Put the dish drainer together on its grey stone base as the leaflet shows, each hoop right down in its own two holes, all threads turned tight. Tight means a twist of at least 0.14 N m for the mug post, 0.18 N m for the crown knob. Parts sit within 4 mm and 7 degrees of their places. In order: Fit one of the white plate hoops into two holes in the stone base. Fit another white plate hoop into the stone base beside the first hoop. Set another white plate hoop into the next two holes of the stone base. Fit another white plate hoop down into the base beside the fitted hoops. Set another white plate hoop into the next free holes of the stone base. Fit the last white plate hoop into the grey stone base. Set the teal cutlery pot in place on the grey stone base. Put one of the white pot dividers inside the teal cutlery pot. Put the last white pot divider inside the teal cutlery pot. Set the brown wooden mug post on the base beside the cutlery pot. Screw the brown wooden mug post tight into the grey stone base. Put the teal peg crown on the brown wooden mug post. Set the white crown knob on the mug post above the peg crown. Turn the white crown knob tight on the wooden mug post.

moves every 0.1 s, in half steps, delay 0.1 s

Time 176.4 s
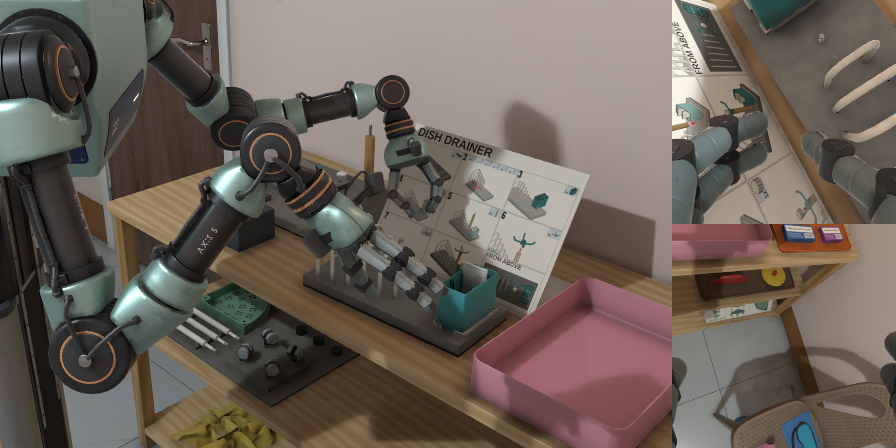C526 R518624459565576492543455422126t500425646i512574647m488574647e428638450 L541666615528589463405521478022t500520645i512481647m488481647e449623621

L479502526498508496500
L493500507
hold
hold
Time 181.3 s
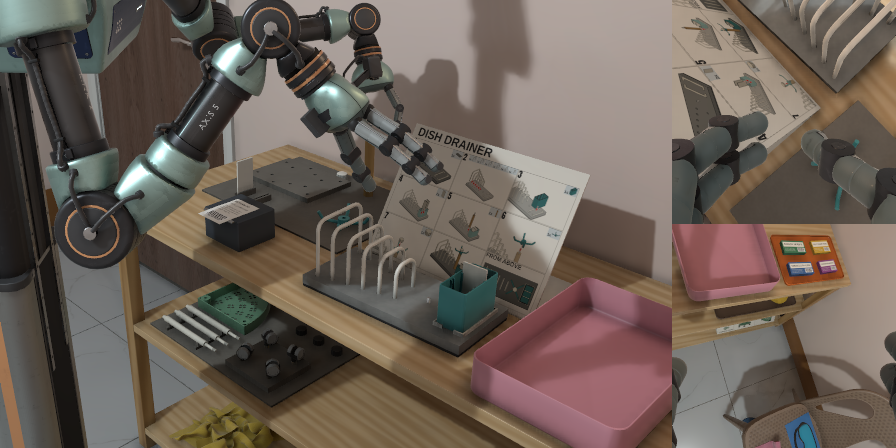C526 R517594480565576492543455422126t500425646i512574647m488574647e427608471 L523641657519591462402519499022t500520645i512481647m488481647e435589658

L420516563507520507500
L418516563505518507500
L416516563503518506500
L415514561503520506500
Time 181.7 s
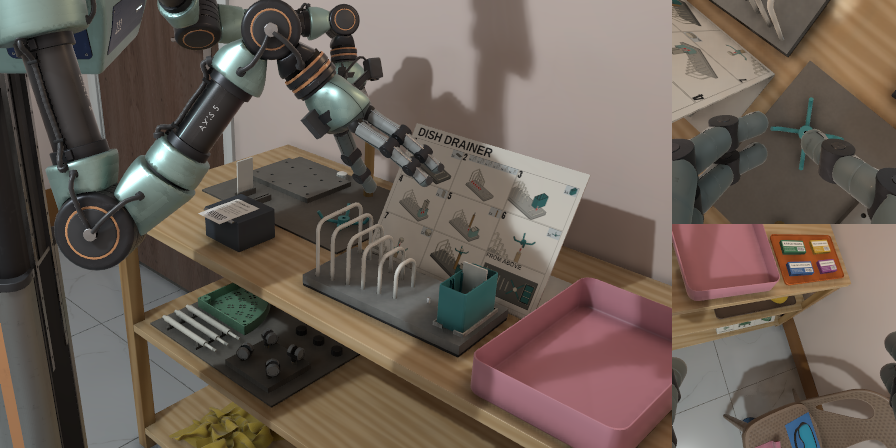C526 R518595480565576492543455422126t500425646i512574647m488574647e427608471 L506645671509593464402514513022t500520645i512481647m488481647e425584667

L415514561505520507500
L415512561505520507500
L417512559503522506500
L417514561504522504500
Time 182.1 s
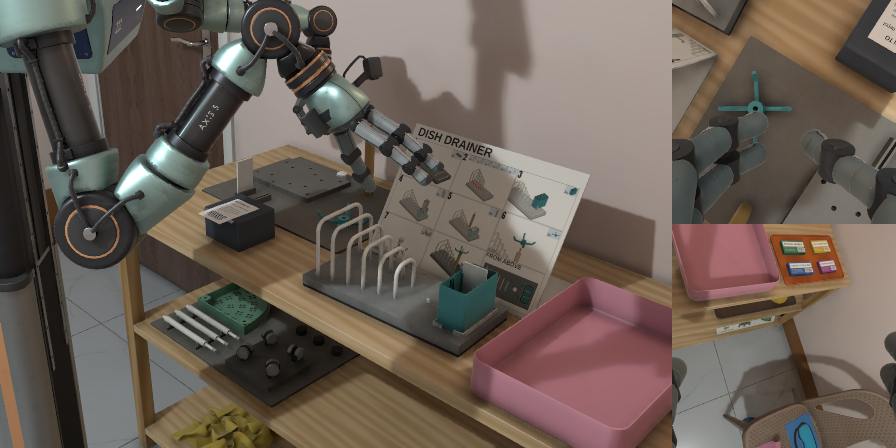C526 R517594480565576492543455422126t500425646i512574647m488574647e427608471 L488649685500594467404509528022t500520645i512481647m488481647e415577675

L419516559506522505500
L419518561506524505500
L421522561506524503500
L421528561506526503500
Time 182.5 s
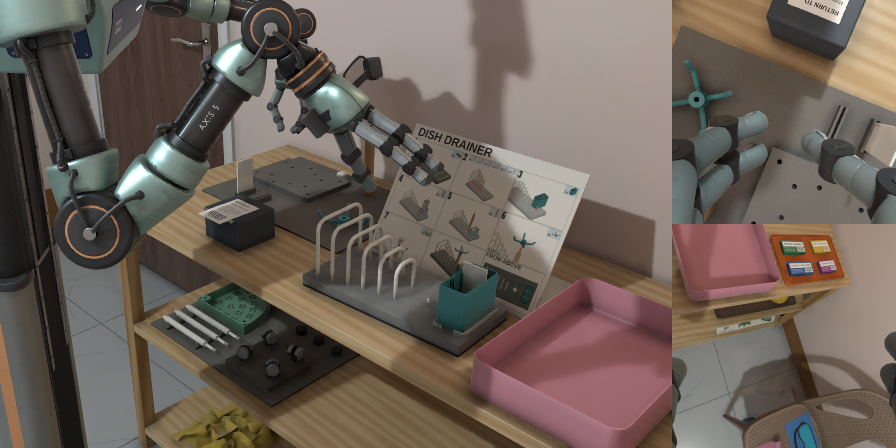C526 R517594480565576492543455422126t500425646i512574647m488574647e427608471 L470653698491595470410505544022t500520645i512481647m488481647e409571679

L423532556506526503500
L424540548506526503500
L425548542504526502500
L434548531502524504500
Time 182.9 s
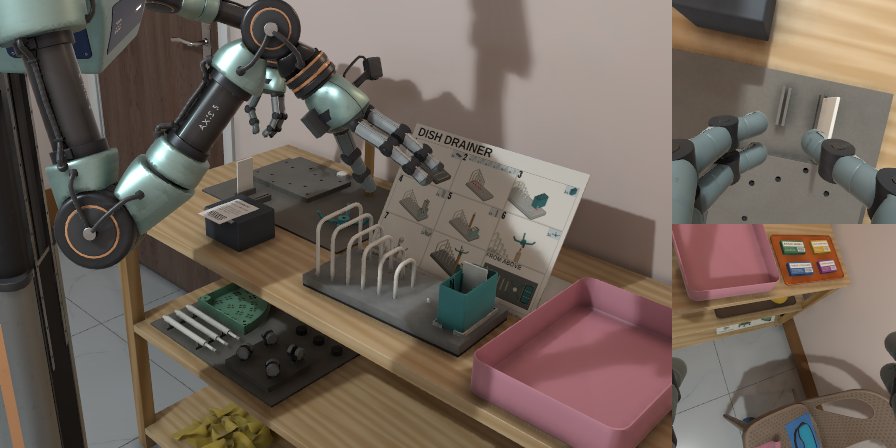C526 R517594480565576492543455422126t500425646i512574647m488574647e427608471 L454660711485596476420502560022t500520645i512481647m488481647e407571679

L452540517502518504500
L473522505502510502500
hold
hold
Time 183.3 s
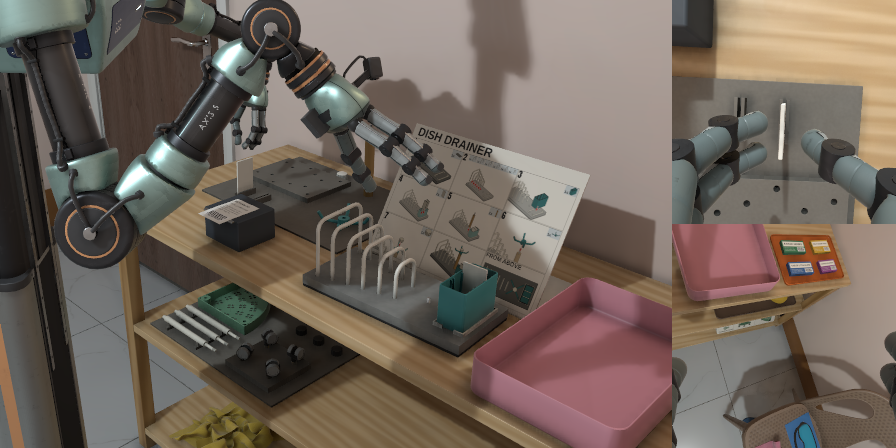C526 R518594480565576492543455422126t500425646i512574647m488574647e427608471 L443669716479595479429500570022t500520645i512481647m488481647e408575677

hold
hold
hold
L502514500502500502500
L506530501504498504500
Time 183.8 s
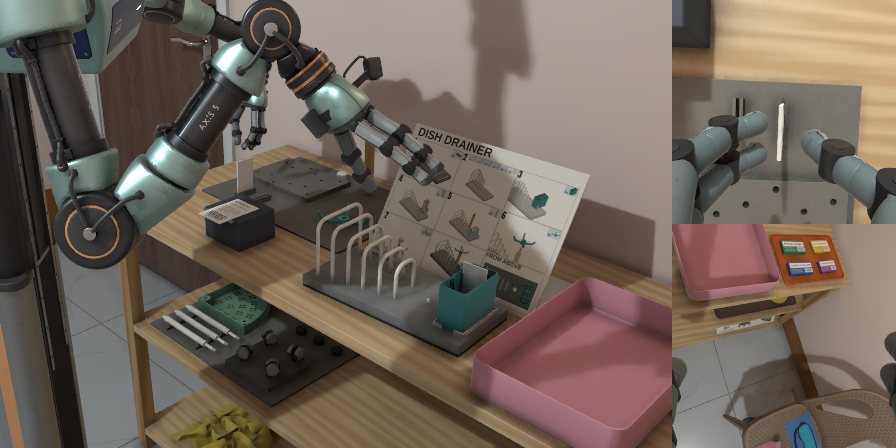C526 R517594480565576492543455422126t500425646i512574647m488574647e427608471 L443669716479596479429500570022t500520645i512481647m488481647e408575677

L505538494
L497538492
L491534491
L491528491
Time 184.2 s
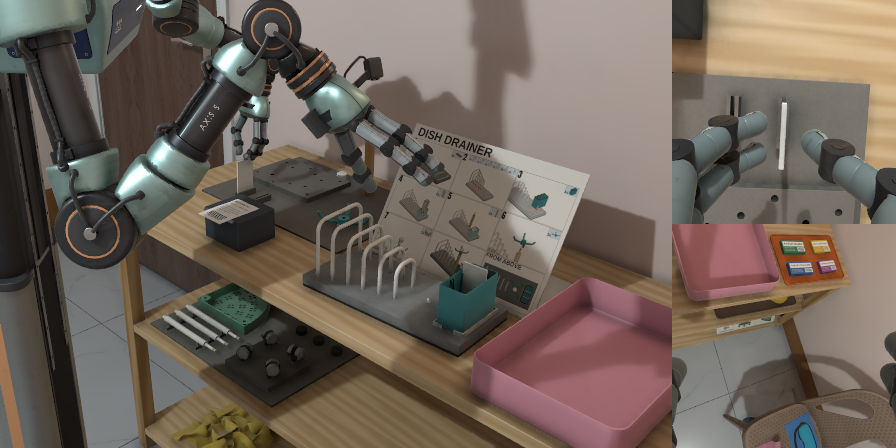C526 R518595480565576492543455422126t500425646i512574647m488574647e427608471 L444677716477595480428498570022t500520645i512481647m488481647e416581672

L493516493
hold
hold
L498498498t500496500i500505499m500505499
Lt500495500i500506499m500506499
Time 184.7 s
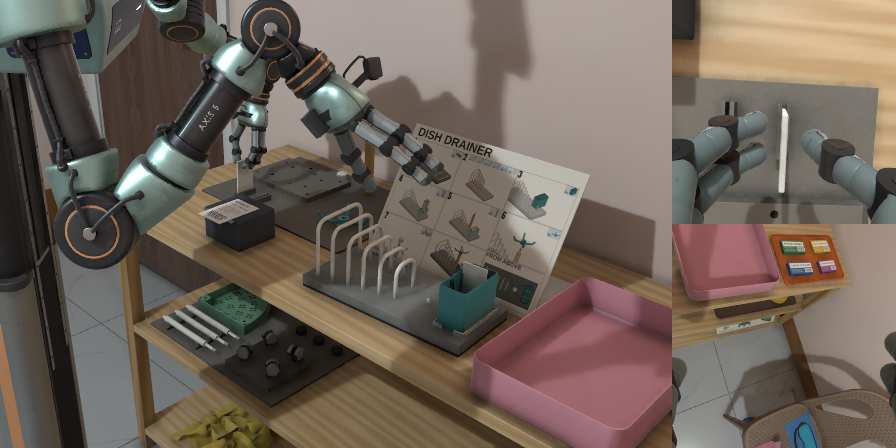C526 R517594480565576492543455422126t500425646i512574647m488574647e427608471 L443681714477595480428498570022t500520645i512481647m488481647e418582670

Li500506500m500506500
Lt500495500i500505500m500505500
Lt500495500i500504500m500504500
Lt500495500i500505500m500505500
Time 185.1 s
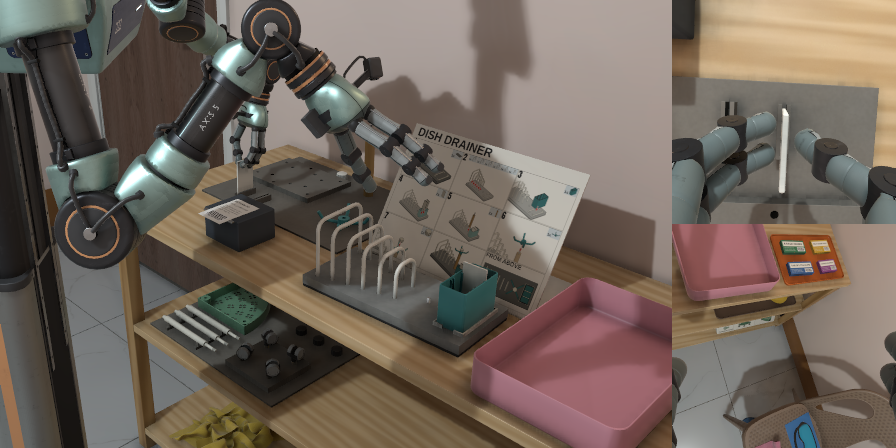C526 R518594480565576492543455422126t500425646i512574647m488574647e427608471 L443681714477595480428498570011t500515645i512487647m488487647e418583670

Lt500495500i500505500m500505500
Lt500495500i500505500m500505500
Lt500499500i500501500m500501500
Lt500495497i500504498m500504498
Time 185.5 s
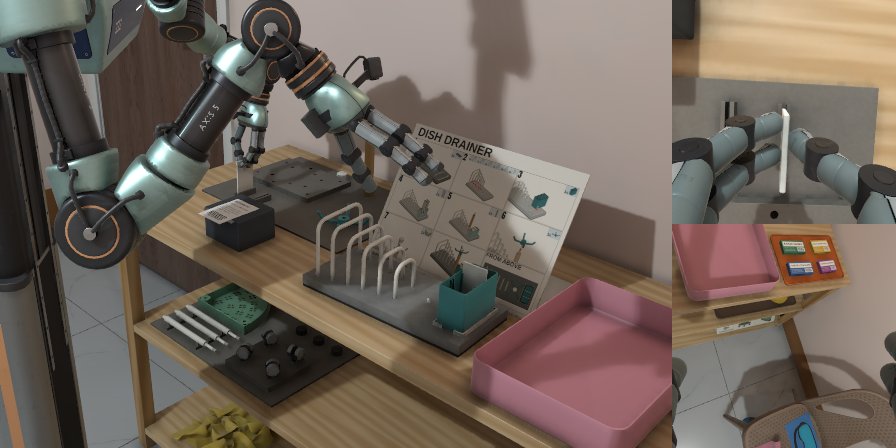C526 R518594480565576492543455422126t500425646i512574647m488574647e427608471 L443681715477595480428497570001t500510646i512492647m488492647e418583670

Lt500491495i500507496m500507496
Lt500487493i500509495m500510495
Lt500488494m500509496
L498492500i500509496
L496470500
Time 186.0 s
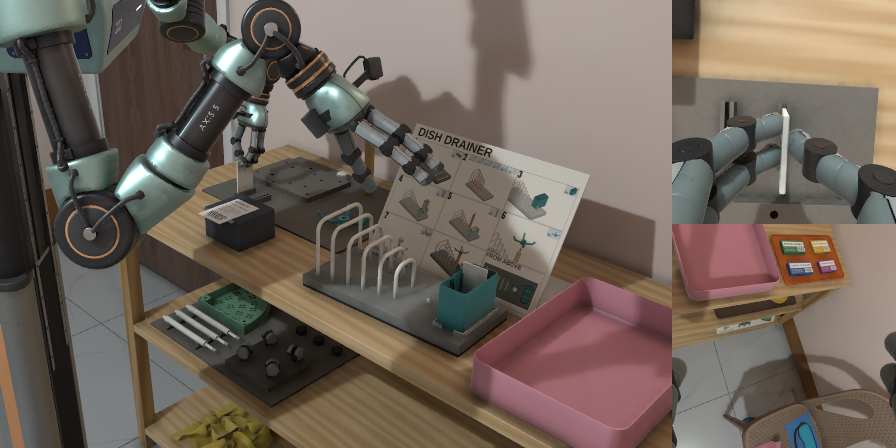C526 R518594480565576492543455422126t500425646i512574647m488574647e427608471 L443681714477595480428498570000t500509645i512493646m488493646e418583670

L496446500502498500500m500509496
L503434488506490501500
L519434476508480499500
L535442458508470499500
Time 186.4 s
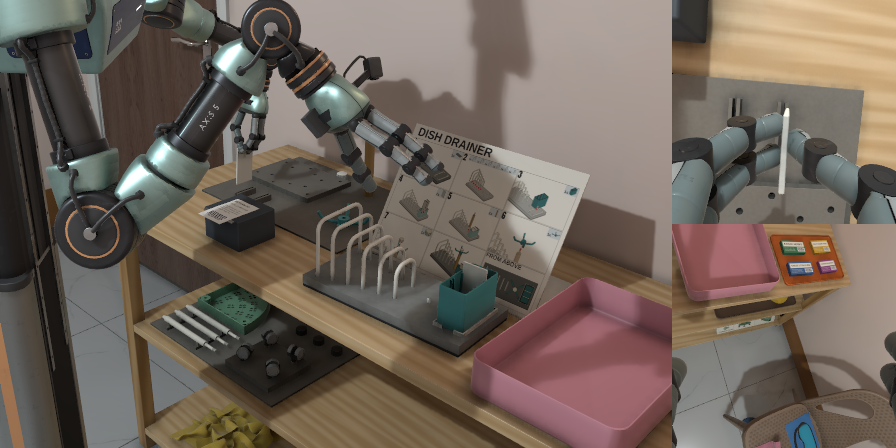C526 R517594480565576492543455422126t500425646i512574647m488574647e427608471 L443671714478596482425495566000t500509645i512493646m488493646e407577675

L549452441508464497500
L559464426507460495500
L563472421505460493500
L567478423501462490500
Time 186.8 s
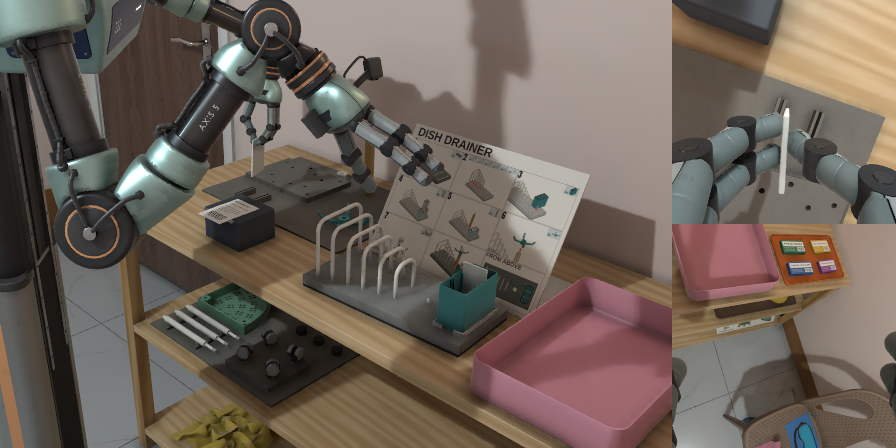C526 R518595480565576492543455422126t500425646i512574647m488574647e427608471 L455662701485597483410494544000t500509645i512493646m488493646e400567681

L569480427499462488500
L570480432499462488500
L572480434500462486500
L574478436498462486500
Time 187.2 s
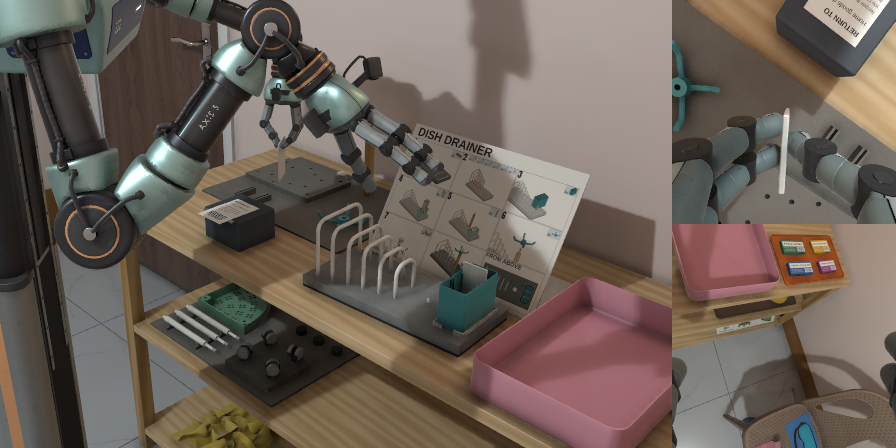C526 R517594480565576492543455422126t500425646i512574647m488574647e427608471 L470658686498598482402501518000t500509645i512493646m488493646e401567681

L574476436498462484500
L570474437498464486500
L564472437496464485500
L553472442495468487500
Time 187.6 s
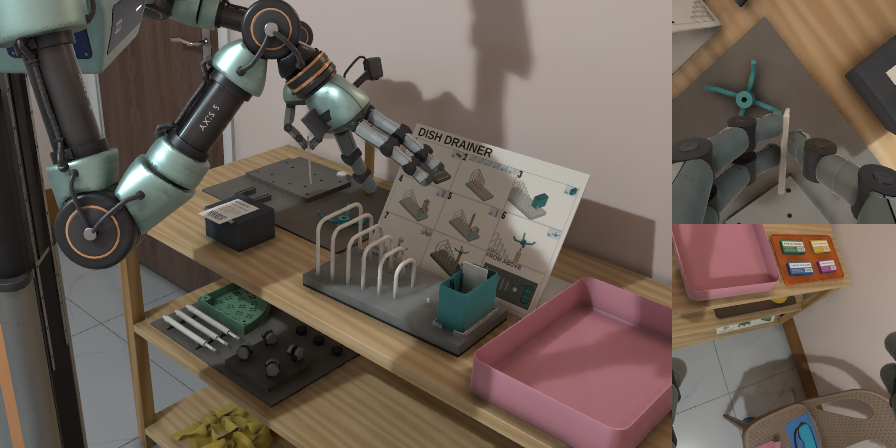C526 R518595480565576492543455422126t500425646i512574647m488574647e427608471 L486653673513597481401511490000t500509645i512493646m488493646e402573678

L540476450495472491500
L524484468496484496500
hold
hold
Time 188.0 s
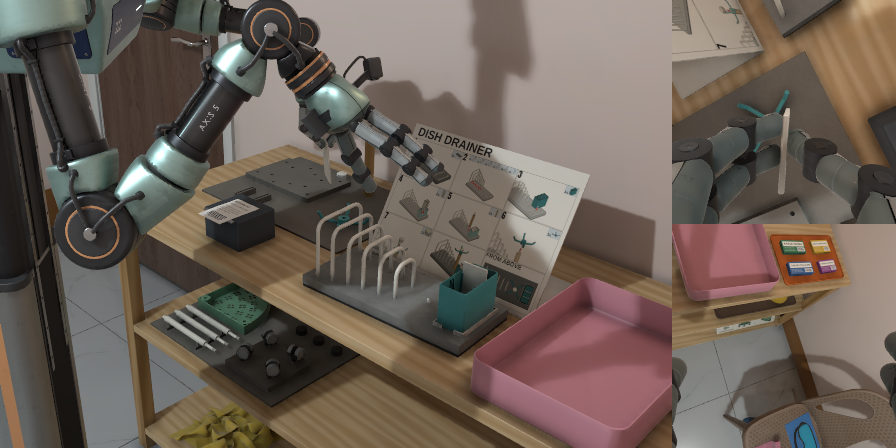C526 R518595480565576492543455422126t500425646i512574647m488574647e427608471 L494650664521596482405516474000t500509645i512493646m488493646e404578675

hold
hold
hold
B501499493
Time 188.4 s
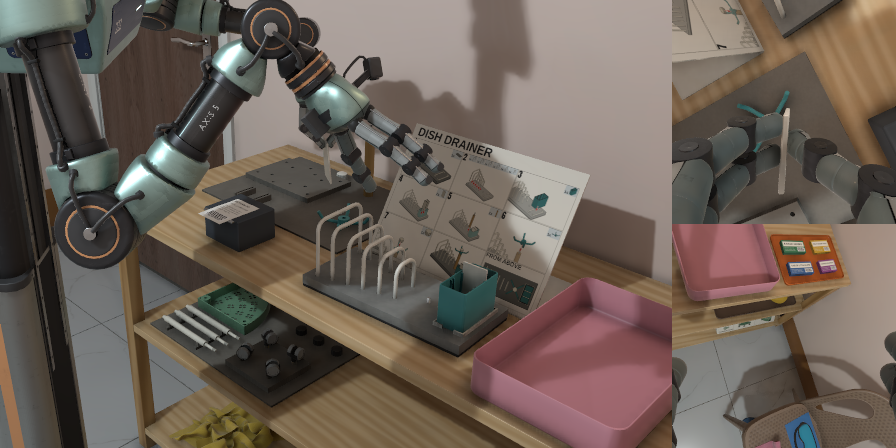C526 R517594480565576492543455422126t500425646i512574647m488574647e427608471 L494650664521596481405516474000t500509645i512493646m488493646e404578675

L498498498 B503497480
B505495465
B506493452
B508490441
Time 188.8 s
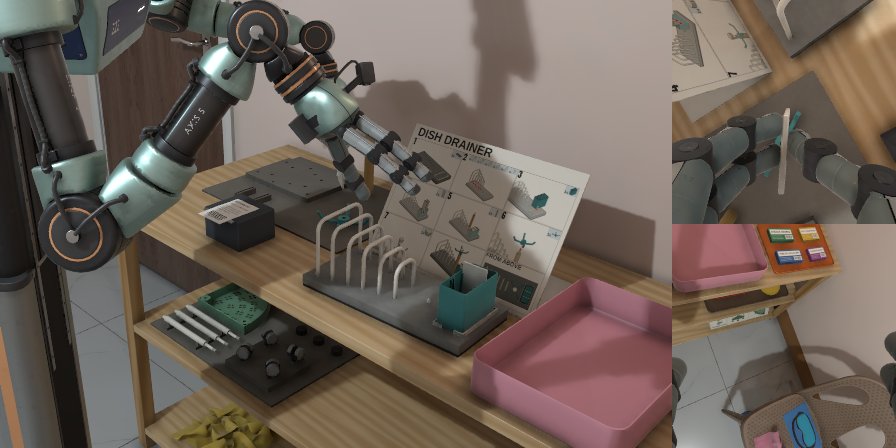C526 R513594470564575487537455419126t500425646i512574647m488574647e424608468 L503650655520596480403516481000t500509645i512493646m488493646e412578673

B509488432
B509488429
B509488426
B509488428
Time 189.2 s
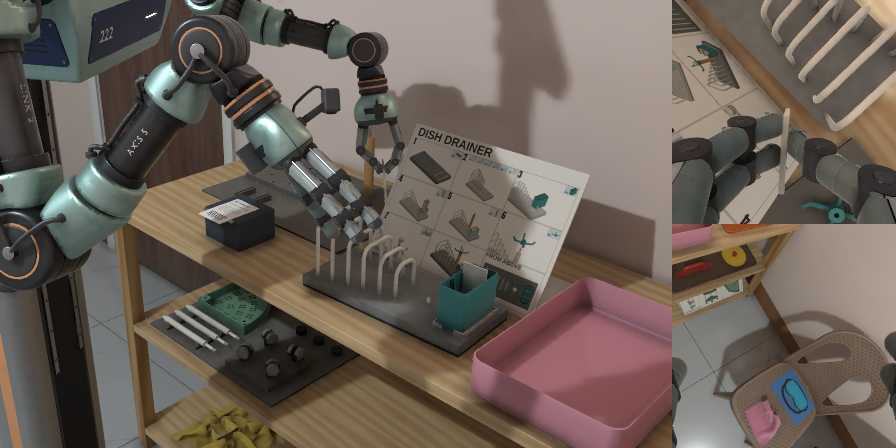C526 R499595441560576475520455413126t500425646i512574647m488574647e411608458 L527650625515596476401516501000t500509645i512493646m488493646e439578661

B509489430
B508491440
B507492448
B505493462
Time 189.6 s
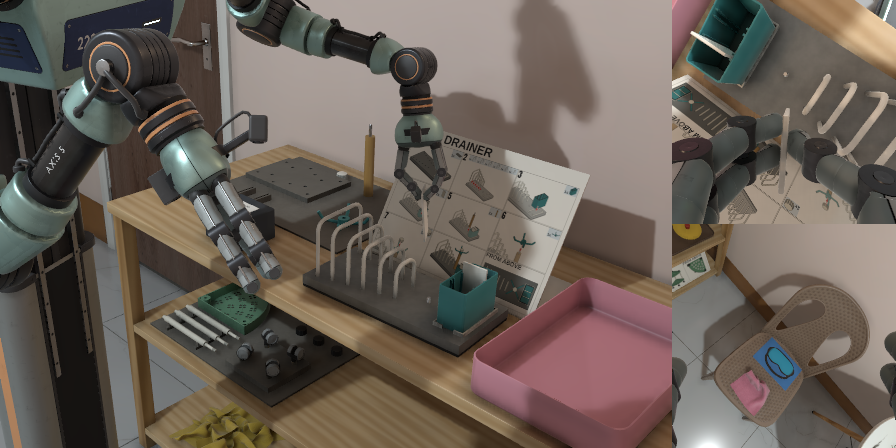C526 R479595417554576463502455411126t500425646i512574647m488574647e396608451 L542650592510596474403516521000t500509645i512493646m488493646e464578644

B503496475
B501498489
hold
hold
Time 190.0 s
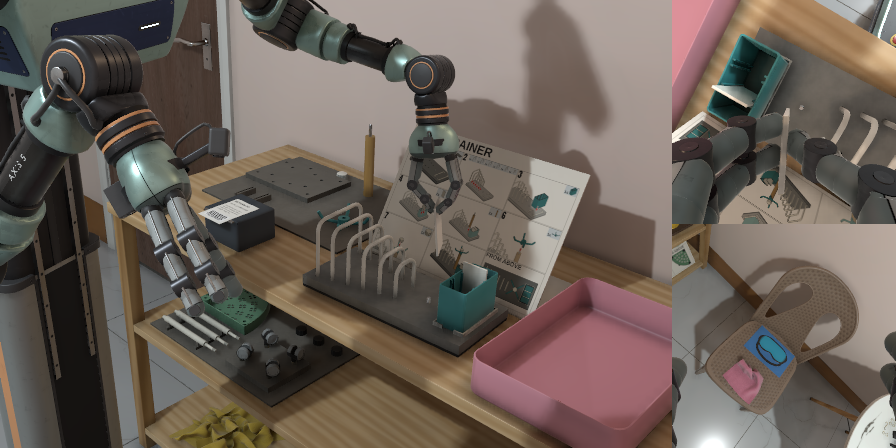C526 R471595410552576460497455411126t500425646i512574647m488574647e389608449 L546650580508596474405516527000t500509645i512493646m488493646e473578636

hold
hold
hold
hold
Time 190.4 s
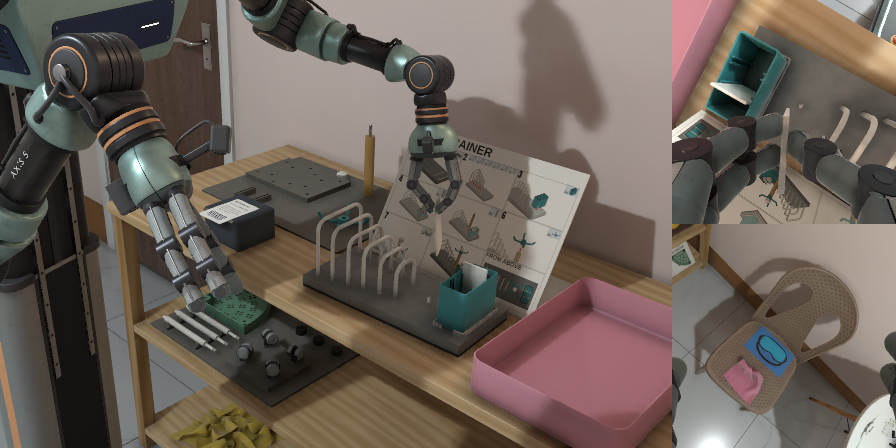C526 R472594411552576460497455411126t500425646i512574647m488574647e389608449 L546650581508596473405516527000t500509645i512493646m488493646e473578636

hold
hold
L504490486498486502500
L511482471496470504500
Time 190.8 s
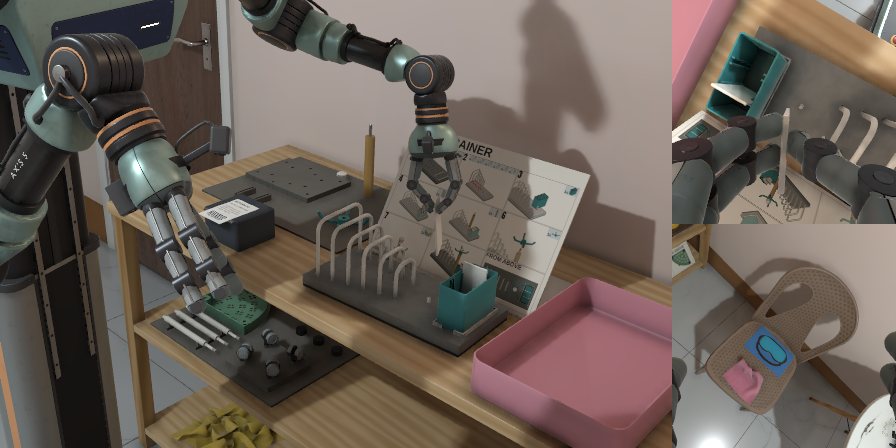C526 R472594411552576460497455411126t500425646i512574647m488574647e389608449 L546650581509596473405516526000t500509645i512493646m488493646e473578636

L516476462496462504500
L515476459498460504500
L514476461498462504500
L514478467498462504500
